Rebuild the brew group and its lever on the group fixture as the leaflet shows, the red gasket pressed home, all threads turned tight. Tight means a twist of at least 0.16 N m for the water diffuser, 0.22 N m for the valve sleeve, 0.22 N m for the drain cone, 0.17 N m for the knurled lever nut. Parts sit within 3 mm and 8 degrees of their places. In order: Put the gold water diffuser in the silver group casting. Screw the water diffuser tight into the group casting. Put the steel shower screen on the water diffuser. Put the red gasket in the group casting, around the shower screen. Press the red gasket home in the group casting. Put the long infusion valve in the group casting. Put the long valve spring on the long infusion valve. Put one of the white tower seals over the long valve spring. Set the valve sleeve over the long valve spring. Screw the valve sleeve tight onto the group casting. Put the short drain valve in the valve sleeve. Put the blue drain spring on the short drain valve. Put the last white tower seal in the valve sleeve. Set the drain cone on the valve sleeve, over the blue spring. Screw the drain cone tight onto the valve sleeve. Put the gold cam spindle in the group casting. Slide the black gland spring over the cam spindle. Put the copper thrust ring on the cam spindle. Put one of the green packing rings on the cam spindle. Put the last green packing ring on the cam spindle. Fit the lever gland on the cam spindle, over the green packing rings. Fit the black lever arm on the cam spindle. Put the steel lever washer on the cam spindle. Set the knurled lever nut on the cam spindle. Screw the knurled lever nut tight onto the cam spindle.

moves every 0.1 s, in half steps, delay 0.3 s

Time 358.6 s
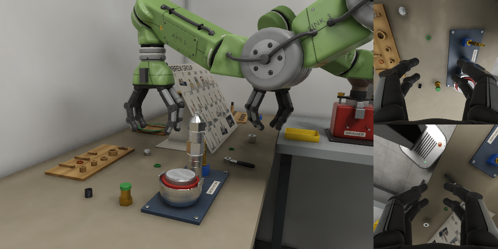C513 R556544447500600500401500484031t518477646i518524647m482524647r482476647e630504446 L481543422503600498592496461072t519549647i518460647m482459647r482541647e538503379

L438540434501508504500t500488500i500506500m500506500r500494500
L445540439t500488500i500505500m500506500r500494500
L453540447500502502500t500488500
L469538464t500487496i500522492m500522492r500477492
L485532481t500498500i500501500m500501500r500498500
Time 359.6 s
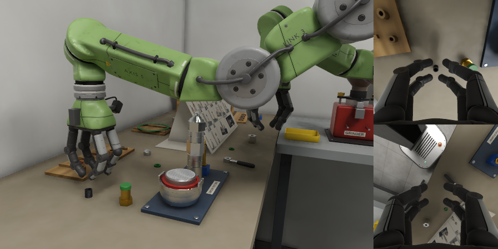C513 R556544446500600500401500484031t518477646i518524647m482524647r482476647e630504447 L454561398500600500589500454021t519521646i518484646m482484646r482516646e527509375

hold
L502504500
L504516499
L504526499
L502532500
L502530498
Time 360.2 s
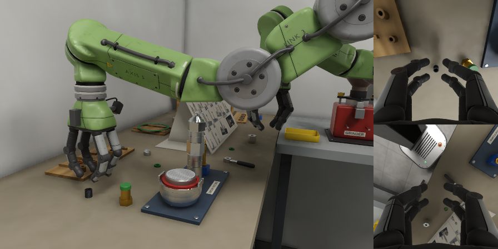C513 R556544446500600500401500484031t518477646i518524647m482524647r482476647e630504446 L454562398500600500589500454025t519521647i518480647m482480646r482520647e527510375

L502524498
L502514500
hold
hold
hold
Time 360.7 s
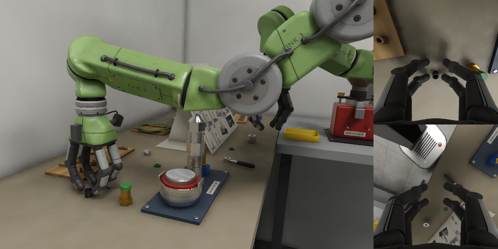C513 R556544446500600500401500484031t518477646i518524647m482524647r482476647e630504447 L454569397500600500589500454025t519521647i518480647m482480646r482520647e528512375

hold
Lm500507500r500492500
hold
Lr500494500
hold
Lm500503500r500497500
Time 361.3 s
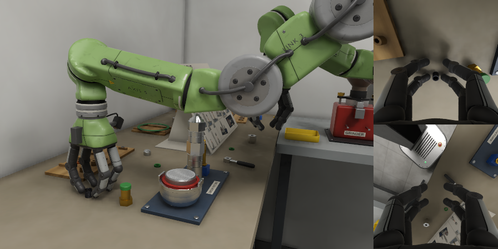C513 R556544446500600500401500484031t518477646i518524647m482524647r482476647e630504447 L455570398500600500589500454025t519521647i518480647m482483647r482517647e528512375

Lm500505500r500496499
Lm500506499r500495498
Lm500507498r500494497
Lm500507497
Lm500508496r500493497
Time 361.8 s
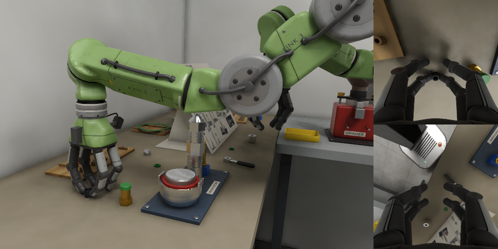C513 R556544446500600500401500484031t518477646i518524647m482524647r482476647e630504446 L455570398500600500589500454025t519521647i518480647m482486648r482514647e528512375

hold
hold
hold
hold
hold
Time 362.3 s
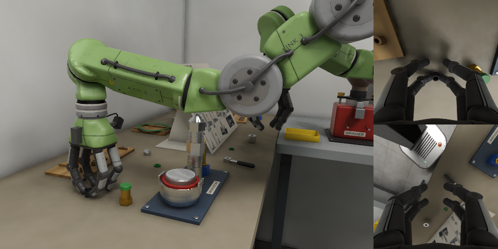C513 R556544446500600500401500484031t518477646i518524647m482524647r482476647e630504446 L455570398500600500589500454025t519521647i518480647m482487647r482514647e528512375

L504496499
hold
L502498500
hold
L502498500
L502494500
L502488500
L502482500
L502478500
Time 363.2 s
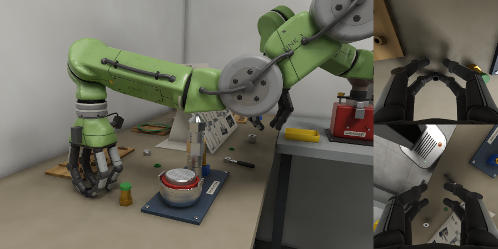C513 R556544446500600500401500484031t518477646i518524647m482524647r482476647e630504447 L455570398500600500589500454025t519521647i518480647m482487646r482514647e528512375

L502478500
L502480500
L502488500
hold
hold
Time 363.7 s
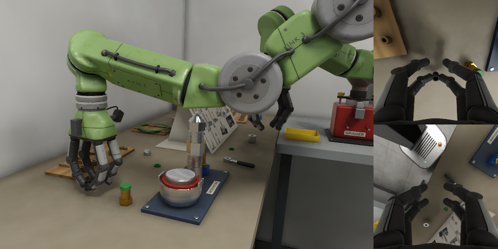C513 R556544446500600500401500484031t518477646i518524647m482524647r482476647e630504446 L455566398500600500589500454025t519521647i518480647m482487646r482514647e528511375

L511486504
L523474511
L540464530
L552460548
L556462567
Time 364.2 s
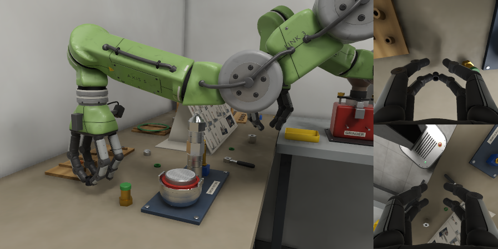C513 R556544446500600500401500484031t518477646i518524647m482524647r482476647e630504446 L456563398500600500589500454025t519521647i518480647m482487646r482514647e528511375

L557468579
L558472583
L563476578
L574474563
L587472548
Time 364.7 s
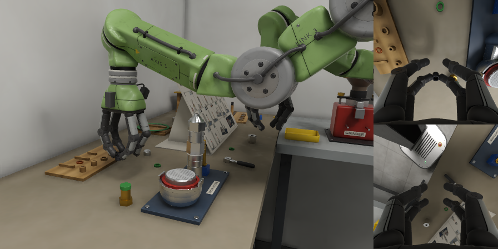C513 R556544446500600500401500484031t518477646i518524647m482524647r482476647e630504447 L469554414499600499589500454025t519521647i518480647m482487646r482514647e534510377

L595468532500500500500
L597468521
L599468511
L600470506
L595472501
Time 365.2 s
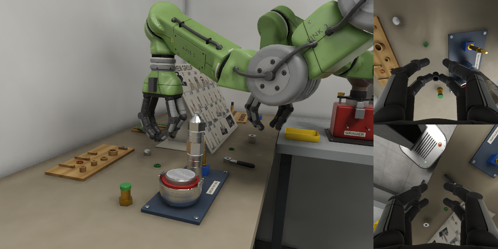C513 R556544447500600500401500484031t518477646i518524647m482524647r482476647e630504447 L489547427499600499589501454025t519521647i518480647m482487646r482514647e542508378

L586480499
L561496497
L534512496
L514514499
hold
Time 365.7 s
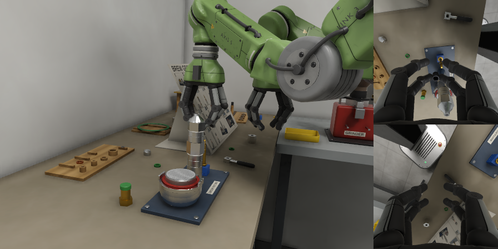C513 R556544447500600500401500484031t518477646i518524647m482524647r482476647e630504446 L513540429499600499589501454025t519521647i518480647m482487646r482514647e552506370

hold
hold
hold
hold
hold
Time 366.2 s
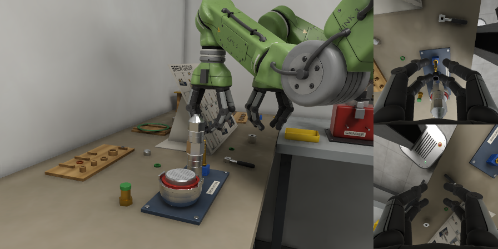C513 R556544447500600500401500484031t518477646i518524647m482524647r482476647e630504446 L515542429499600499589500454025t519521647i518480647m482487646r482514647e553507368

hold
hold
L500500498
hold
L500500500
L500500500498500502500
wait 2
L502506500
L502512498
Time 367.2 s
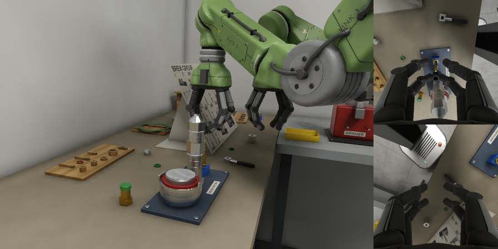C513 R556544446500600500401500484031t518477646i518524647m482524647r482476647e630504446 L515542428499600499589501454025t519521647i518480647m482487646r482514647e553507368

L500514498
L500514498e503504495
L500512500e503500495
L502514498e503502495
L502514500e503504495
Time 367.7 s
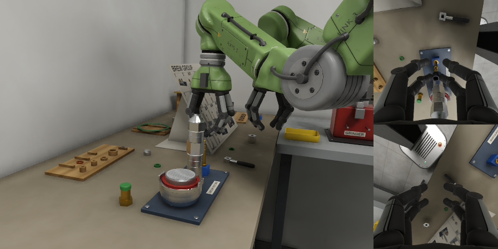C513 R556544447500600500401500484031t518477646i518524647m482524647r482476647e630504447 L515545428498600499589501454025t519521647i518480647m482487646r482514647e553509368

L500516500e503504495
L500516500
L502514498
hold
L500502500
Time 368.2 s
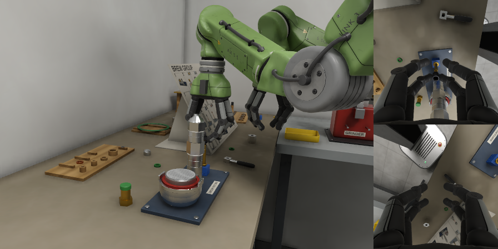C513 R556544446500600500401500484031t518477646i518524647m482524647r482476647e630504447 L515549428498600498589501454025t519521647i518480647m482487646r482514647e554509367

hold
hold
L502508500
L502518500
L502530498
L500536498
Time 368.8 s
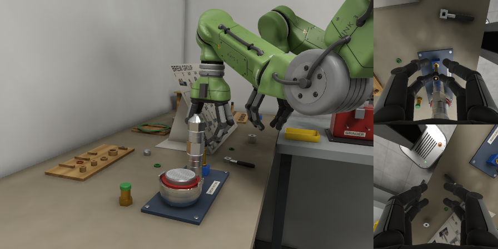C513 R556544447500600500401500484031t518477646i518524647m482524647r482476647e630504447 L515550428498600499589501454025t519521647i518480647m482487646r482514647e554510366

L500534500
L502530500
L502522500
L502514498
L500506500
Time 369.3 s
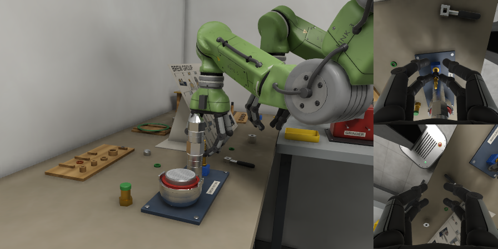C513 R556544446500600500401500484031t518477646i518524647m482524647r482476647e630504447 L515558428499600498589501454025t519521647i518480647m482487646r482514647e555514366

hold
hold
hold
Lm500487500r500511500
Lm500485499r500516499
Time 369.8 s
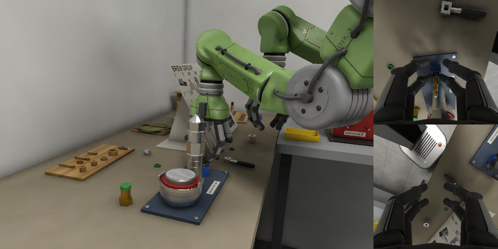C513 R556544446500600500401500484031t518477646i518524647m482524647r482476647e630504447 L515561428499600499589501454025t519521647i518480647m482487646r482514647e555515365

Lm500485498r500516499
Lm500495500r500505500
Lm500503501r500496501
Lr500493501
Lm500505501
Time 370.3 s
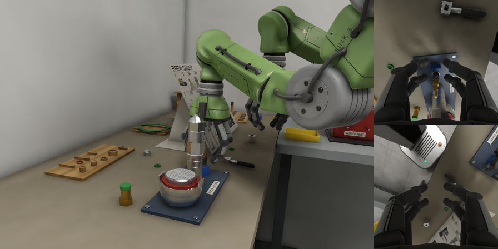C513 R556544447500600500401500484031t518477646i518524647m482524647r482476647e630504447 L515561428498600499589501454025t519521647i518480647m482473645r482528646e555515365

hold
hold
hold
L502484498
L502466498
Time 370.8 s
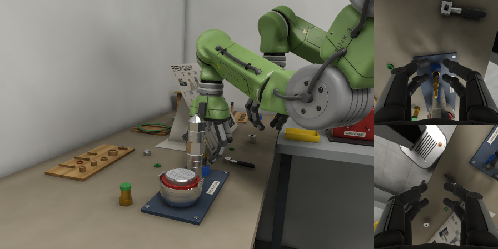C513 R556544447500600500401500484031t518477646i518524647m482524647r482476647e630504447 L515561428498600499589501454025t519521647i518480647m482478647r482522647e555515365

L500444500
L500430500
L502436500
L502454500
L502476500
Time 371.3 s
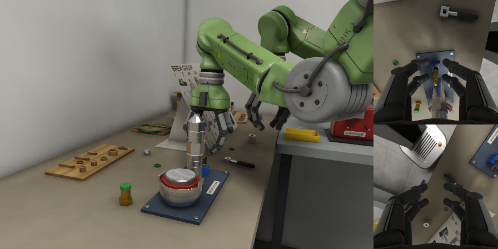C513 R556544447500600500401500484031t518477646i518524647m482524647r482476647e630504446 L515553428498600499589501454025t519521647i518480647m482479647r482522647e555513366

hold
hold
hold
Lt500505500i500494500m500495500r500504500
Lt500511500i500489500m500490500r500510500
Lt500515500i500484500m500485500r500515500
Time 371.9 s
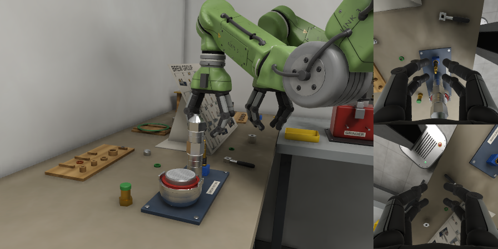C513 R556544447500600500401500484031t518477646i518524647m482524647r482476647e630504447 L515545428498600499589501454025t519521647i518480647m482479647r482522647e554507367

Lt500517500i500483500m500483500r500517500
Lt500517500i500482500m500482500r500518500
Lt500517500i500482500m500482500r500518500
Lt500515499i500481499m500482499r500518499
Lt500516499i500481499m500482499r500518499
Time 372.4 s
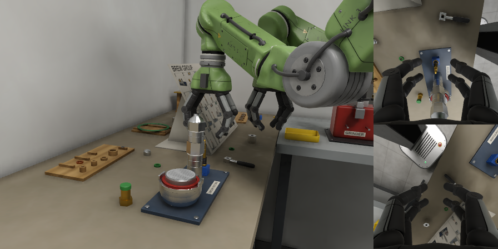C513 R556544447500600500401500484031t518477646i518524647m482524647r482476647e630504447 L515545428498600499589501454056t519537647i518465647m482465647r482536647e554507367

Lt500518500i500482500m500482500r500517500
Lt500514501m500487501r500513501
Lt500509500i500492500m500492500r500508500
Li500495500m500495500r500505500
Lt500502499
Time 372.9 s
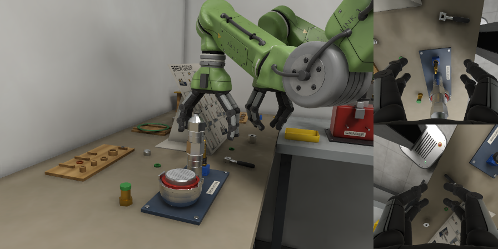C513 R556544447500600500401500484031t518477646i518524647m482524647r482476647e630504447 L515545428498600499589501454119t519568647i518432647m482433647r482567647e554507367

Li500499500
L494496499t500492500i500506500m500506500r500494500
Re500502500 L480492500t500487500i500511500m500511500r500489500e495484507
L462490503t500488500i500511500m500510500r500489500
L439492503t500492499i500510499m500510499r500490499
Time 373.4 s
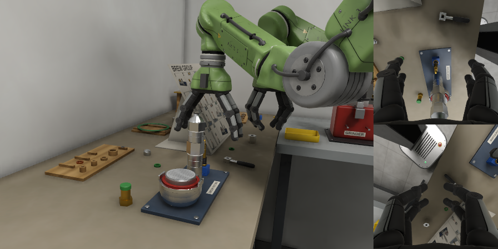C513 R556544447500600500401500484031t518477646i518524647m482524647r482476647e630504447 L515545428498600499589501454126t519573647i518426647m482426647r482574647e554507367

L421494505t500495499i500511499m500510499r500490499
L409494506t500496500i500511500m500510500r500490500
L405496505t500495500i500512500m500511500r500488500
L403498506t500494500i500512500m500512500r500488500
L403500506t500492500i500512500m500511500r500488500
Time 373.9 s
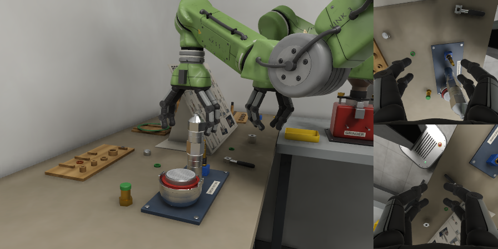C513 R556544446500600500401500484031t518477646i518524647m482524647r482476647e630505446 L501543429499600498589500454096t519557646i518445646m482444647r482555647e549504373

Re500502500 L403504506t500492500i500512500m500512500r500488500e440488536
L403508507502502502500t500492500i500512500m500512500r500488500
L406512509504504499500t500492500i500512500m500512500r500488500
L407516513508508498500t500491500i500512500m500512500r500488500
L407522515513512495500t500488500i500512500m500512500r500488500
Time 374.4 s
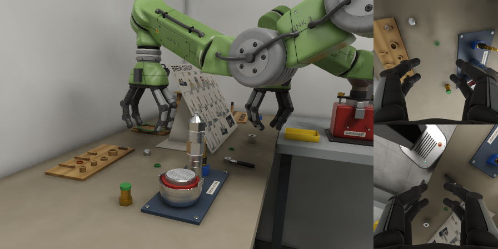C513 R556544447500600500401500484031t518477646i518524647m482524647r482476647e630505446 L476544431500600498589500454067t519546646i518463647m482461647r482538647e534502384

L409526516517516492500t500488500i500505500m500506500r500495500
L411530516519518492500t500488500i500505500m500506500r500495500
L416532517517516492500t500489500
L422536516513512495500t500490497i500518494m500518494r500482494
L438536514508508498500t500499500i500501500m500502500r500499500
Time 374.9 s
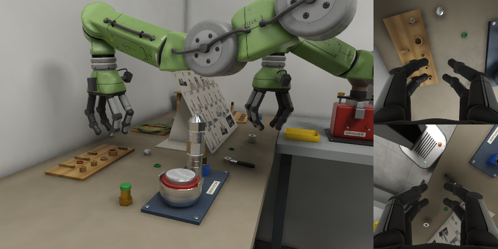C513 R556544447500600500401500484031t518477646i518524647m482524647r482476647e630505447 L451549435506600507584499445036t519530646i518477647m482476647r482523647e515499391

L463534510t500498500i500502500m500502500r500498500
L485526505t500500501i500492502m500493502r500507502
Lt500499501
Li500496501
hold
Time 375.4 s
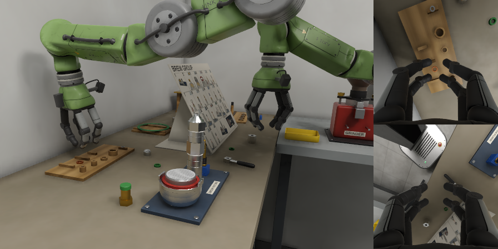C513 R556544447500600500401500484031t518477646i518524647m482524647r482476647e630505447 L435558439511598513579499439020t519520646i518484646m482484646r482516646e498491395

L504500501
hold
hold
hold
L504498501
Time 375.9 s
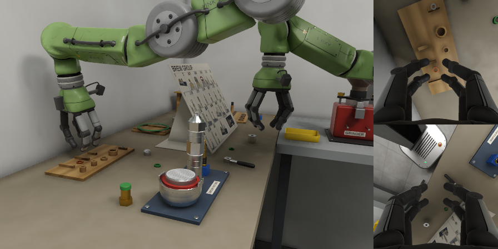C513 R556544446500600500401500484031t518477646i518524647m482524647r482476647e630505447 L435559439510599514579500439024t519520647i518480647m482480646r482519646e497491395

hold
L504498499
hold
L502500500e498514500
L502510500e496514501
L502524500
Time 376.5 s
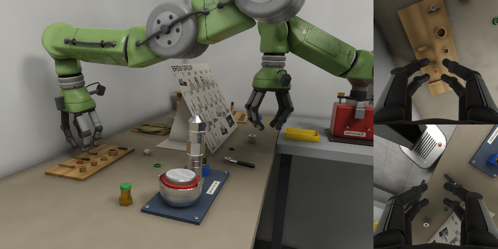C513 R556544446500600500401500484031t518477646i518524647m482524647r482476647e630505447 L436559439510599514579500439024t519520647i518480647m482480646r482519646e498491395

L502528500
L504532499
L502528498
L502522498
L502512498
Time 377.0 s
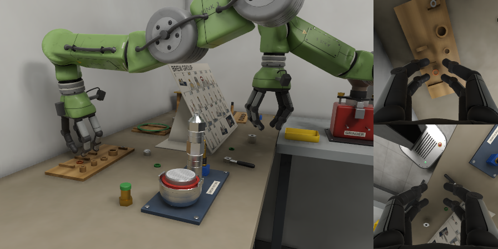C513 R556544447500600500401500484031t518477646i518524647m482524647r482476647e630505447 L436563439511598514579500439024t519520647i518480647m482480646r482519646e498494395

hold
Lm500499501r500500501
hold
Lt500497500i500502500m500501501r500499501
L502502500t500495500i500505500m500504500r500496500
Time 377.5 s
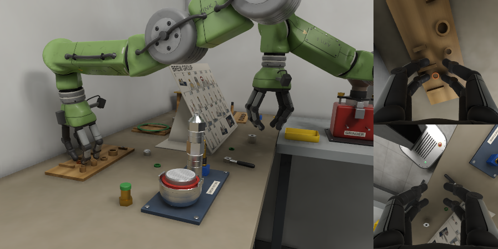C513 R556544446500600500401500484031t518477646i518524647m482524647r482476647e630505447 L436568439510599514579500439024t519520647i518480647m482480646r482520646e497494396

L502500500t500495500i500505500m500505500r500495500
Lt500495500i500505500m500505500r500495500
Lt500495500i500505500m500505500r500495500
Lt500495500i500505500m500505500r500495500
Lt500495500i500505500m500505500r500495500
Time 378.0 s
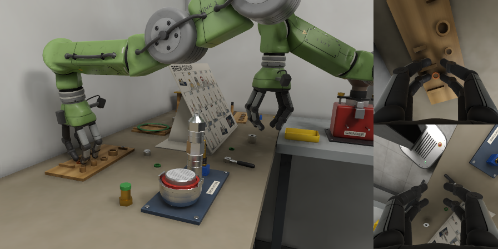C513 R556544447500600500401500484031t518477646i518524647m482524647r482476647e630505447 L435568439510599513579500439015t519515647i518484647m482484646r482516646e497494396

Lt500495500i500505500m500505500r500495500
Lt500495500i500505500m500499500r500501500
Li500506500m500499500r500501500
L504496499t500498499i500504498m500506498r500494498
L504490499t500495497i500508496m500510497r500490497
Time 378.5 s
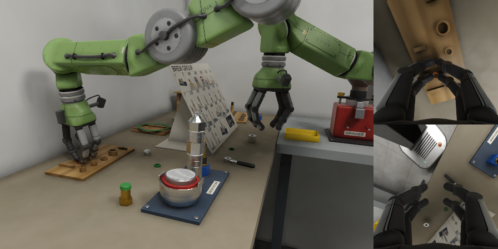C513 R556544446500600500401500484031t518477646i518524647m482524647r482476647e630505447 L435567439510599514579500439000t519507647i518491647m482488647r482512647e497494396

L502484500t500496498i500505497m500508498r500492498
L502478498r500494498
L502476498
L504478499
hold
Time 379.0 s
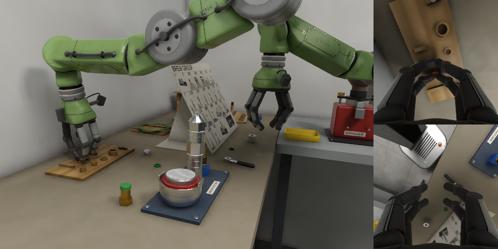C513 R556544447500600500401500484031t518477646i518524647m482524647r482476647e630505447 L435566439510599514579500439000t519506646i518493646m482490647r482510647e497494396

L502494500
Lt500497499i500504498
hold
hold
Lt500498498
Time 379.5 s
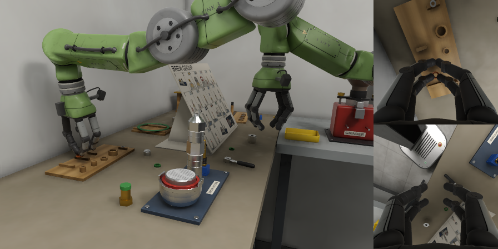C513 R556544446500600500401500484031t518477646i518524647m482524647r482476647e630505447 L436562439510599514579500439000t519505647i518493646m482490647r482510647e498494395

L502496500
L502496498
L502496498
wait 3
L516486498
L534474494
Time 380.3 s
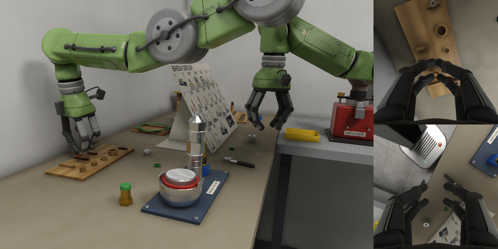C513 R556544446500600500401500484031t518477646i518524647m482524647r482476647e630505447 L435562439510599514579500439000t519506646i518493646m482490647r482510647e498494395

L560464493500498500500
L582458492
L597454494500496500500
L604456499500496498500
L608460504500496498500
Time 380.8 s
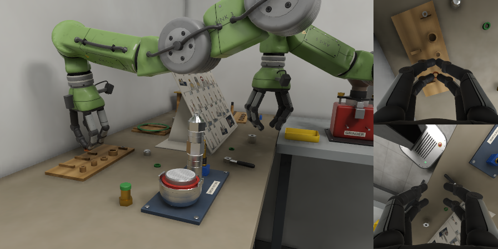C513 R556544447500600500401500484031t518477646i518524647m482524647r482476647e630505447 L441558438510599514579501439000t519506646i518493646m482490647r482510647e504498393

L608464506498494498500
L609470502498494498500
L609474494500494498500
L611478483500496498500
L612478477498496498500
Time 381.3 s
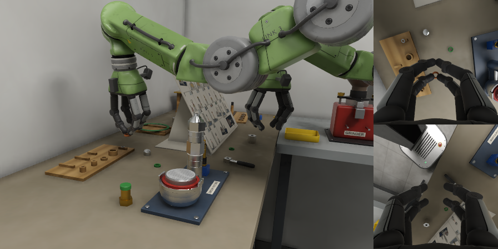C513 R556544447500600500401500484031t518477646i518524647m482524647r482476647e630505446 L470546438508599514582501443000t519506646i518493646m482490647r482510647e524505387

L608480471498496498500
L606482468500496498500
L603486466
L595490468
L568506476498500498500
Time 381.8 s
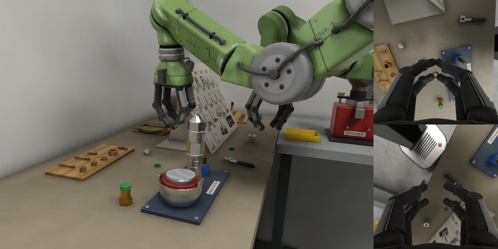C513 R556544447500600500401500484031t518477646i518524647m482524647r482476647e630505446 L497541433507599514584502446000t519506646i518493646m482490647r482510647e543508377

L540518487
L517516494
L506508499500500498500
Li500503499
hold
